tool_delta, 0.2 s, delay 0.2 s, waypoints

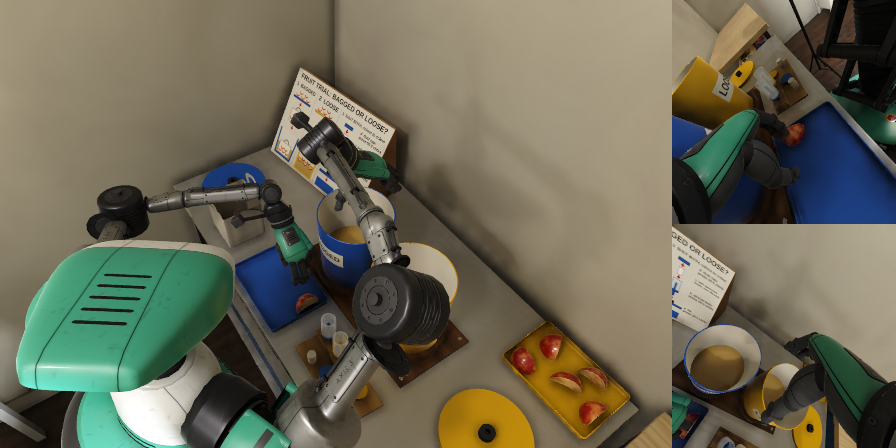R 53 723 708, 1 100 -1, 82 0 57, 96, tips 15 -12 123, 21 106 124, 4 106 125, -13 107 122, -28 104 102. L -116 1030 733, -3 100 1, -56 -3 83, 50, tips 15 -14 125, 24 -79 126, 7 -79 126, -10 -40 66, -21 -39 60. Base. Camera 1898, 0 76 65, 100 0 0

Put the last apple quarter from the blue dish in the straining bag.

R500500500500500500500t500500500i500500500m500500500r500500500l500500500 L495460518503499499500t500500500i500500500m500500500r500500500l500500500 B500500501
